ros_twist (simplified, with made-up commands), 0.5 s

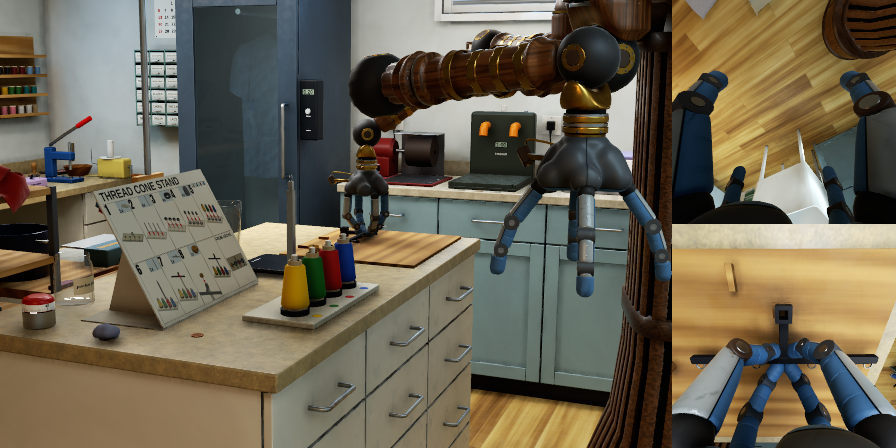R 650 -601 891, 0 0 -100, -84 -54 0, 14, tips 0 -19 178, 19 0 179, -3 15 176, -15 3 177. L 150 746 1099, 0 0 -100, 0 -100 0, 195, tips 0 110 179, 110 0 179, 0 -110 179, -110 0 179. Base. Camera 248 2052 1376, 18 -97 -17, -98 -18 0

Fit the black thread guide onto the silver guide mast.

right_twist: {linear: {x: -0.003, y: 0.069, z: 0.105}, angular: {x: 0.00, y: 0.00, z: 0.00}}
right_gripper: {position: 0.000}
right_thumb: {thumb_x: 0.000, thumb_y: 0.000, thumb_z: 0.000}
right_index: {index_x: 0.000, index_y: 0.000, index_z: 0.000}
right_middle: {middle_x: 0.005, middle_y: 0.001, middle_z: 0.002}
right_ring: {ring_x: -0.002, ring_y: -0.003, ring_z: 0.002}
left_twist: {linear: {x: 0.000, y: -0.001, z: 0.001}, angular: {x: 0.00, y: 0.00, z: 0.00}}
left_gripper: {position: 0.195}
left_thumb: {thumb_x: 0.000, thumb_y: 0.000, thumb_z: 0.000}
left_index: {index_x: 0.000, index_y: 0.000, index_z: 0.000}
left_middle: {middle_x: 0.000, middle_y: 0.000, middle_z: 0.000}
left_ring: {ring_x: 0.000, ring_y: 0.000, ring_z: 0.000}
cmd_vel: {linear: {x: 0.000, y: 0.000}, angular: {z: 0.000}}
